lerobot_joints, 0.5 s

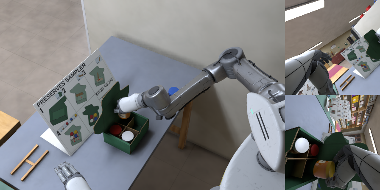R joints 58 50 -83 107 7 -50 30, 700 -134 157, 58 -32 -74, 50 87 1, 32, tips 13 17 134, 16 82 135, 7 48 68, -11 47 60. L joints -4 23 -6 139 9 -54 16, 552 284 257, 63 -11 -77, -75 14 -64, 104, tips 8 16 130, 25 -119 131, 6 -119 132, -11 -120 128. Torso joints 770. Base. Camera 15 552 1354, 42 -50 -76, -76 -64 0
{"right_j1.pos": 57.6, "right_j2.pos": 49.6, "right_j3.pos": -83.5, "right_j4.pos": 106.8, "right_j5.pos": 6.9, "right_j6.pos": -49.7, "right_j7.pos": 29.9, "right_grip.pos": 31, "right_thumb_x.pos": 13.1, "right_thumb_y.pos": 17.1, "right_thumb_z.pos": 134.1, "right_index_x.pos": 16.0, "right_index_y.pos": 81.5, "right_index_z.pos": 135.3, "right_middle_x.pos": 7.0, "right_middle_y.pos": 48.4, "right_middle_z.pos": 67.8, "right_ring_x.pos": -11.3, "right_ring_y.pos": 47.0, "right_ring_z.pos": 60.3, "left_j1.pos": -4.1, "left_j2.pos": 22.8, "left_j3.pos": -6.4, "left_j4.pos": 139.3, "left_j5.pos": 9.1, "left_j6.pos": -53.6, "left_j7.pos": 15.7, "left_grip.pos": 100, "left_thumb_x.pos": 8.0, "left_thumb_y.pos": 16.1, "left_thumb_z.pos": 130.0, "left_index_x.pos": 25.2, "left_index_y.pos": -118.8, "left_index_z.pos": 131.1, "left_middle_x.pos": 6.3, "left_middle_y.pos": -118.7, "left_middle_z.pos": 131.9, "left_ring_x.pos": -11.2, "left_ring_y.pos": -119.7, "left_ring_z.pos": 127.6, "t1.pos": 770.1, "forward.pos": 0.0, "left.pos": 0.0, "turn_left.pos": 0.0}

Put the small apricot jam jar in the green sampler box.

{"right_j1.pos": 52.2, "right_j2.pos": 45.5, "right_j3.pos": -83.2, "right_j4.pos": 98.8, "right_j5.pos": 1.5, "right_j6.pos": -44.4, "right_j7.pos": 29.7, "right_grip.pos": 16, "right_thumb_x.pos": 12.1, "right_thumb_y.pos": 35.1, "right_thumb_z.pos": 131.1, "right_index_x.pos": 17.7, "right_index_y.pos": 63.9, "right_index_z.pos": 132.5, "right_middle_x.pos": 7.0, "right_middle_y.pos": 48.1, "right_middle_z.pos": 68.0, "right_ring_x.pos": -11.2, "right_ring_y.pos": 46.4, "right_ring_z.pos": 60.2, "left_j1.pos": -4.1, "left_j2.pos": 22.8, "left_j3.pos": -6.4, "left_j4.pos": 139.3, "left_j5.pos": 9.1, "left_j6.pos": -53.6, "left_j7.pos": 15.7, "left_grip.pos": 100, "left_thumb_x.pos": 7.9, "left_thumb_y.pos": 15.3, "left_thumb_z.pos": 130.1, "left_index_x.pos": 25.2, "left_index_y.pos": -119.5, "left_index_z.pos": 131.4, "left_middle_x.pos": 6.3, "left_middle_y.pos": -118.7, "left_middle_z.pos": 131.9, "left_ring_x.pos": -11.1, "left_ring_y.pos": -119.7, "left_ring_z.pos": 127.5, "t1.pos": 770.1, "forward.pos": 0.2, "left.pos": -0.1, "turn_left.pos": 0.0}
